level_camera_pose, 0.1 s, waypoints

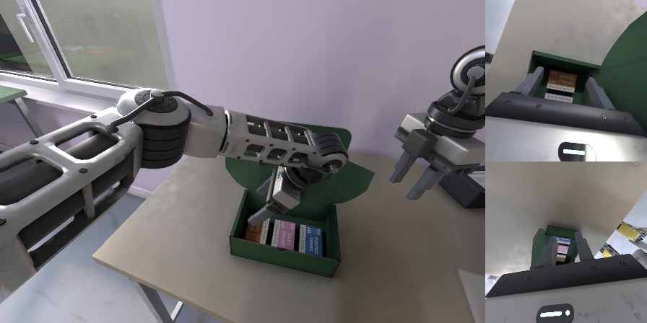R 305 297 305, -7 100 0, 19 1 -98, 34. L 37 413 358, -54 83 13, 24 0 97, 83. Base. Camera 526, 0 62 78, 100 0 0
R576574326493600500519501402034 L509603340446583513524500597083 B500500500

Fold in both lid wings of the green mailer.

R572573338491600500494500400034 L500595341455589510524501597075 B499500500
